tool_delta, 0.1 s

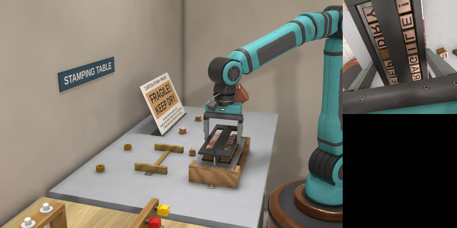R 165 429 1125, 0 100 0, -95 0 33, 96. Camera 527, 0 29 96, 100 1 0

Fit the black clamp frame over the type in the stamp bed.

R500500506500500500491
